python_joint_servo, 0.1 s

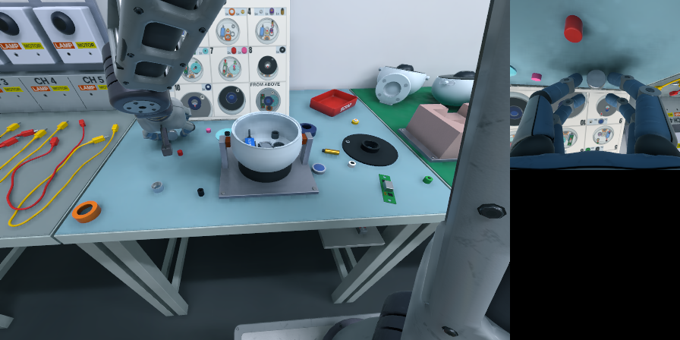R joints -46 14 116 -65 24 -3, 792 371 789, 68 17 -71, -24 97 0, 35, tips 18 -26 147, 18 26 146, -18 24 146, -18 -24 146. Torso joints 95. Base. Head -4 43. Camera 317 184 1071, 73 -5 -68, -7 -100 0
arm.servo_j([-0.803, 0.241, 2.020, -1.143, 0.420, -0.047])
arm.gripper.move(0.035)
arm.move_thumb(0.018, -0.026, 0.147)
arm.move_index(0.018, 0.026, 0.146)
arm.move_middle(-0.018, 0.024, 0.146)
arm.move_ring(-0.018, -0.024, 0.146)
torso.move(0.095)
base.move(0.000, 0.000, 0.000)
head.move(-0.068, 0.752)

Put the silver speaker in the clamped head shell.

arm.servo_j([-0.773, 0.270, 1.915, -0.701, 0.491, -0.496])
arm.move_thumb(0.018, -0.025, 0.147)
arm.move_middle(-0.018, 0.025, 0.146)
arm.move_ring(-0.018, -0.025, 0.147)
head.move(-0.070, 0.752)
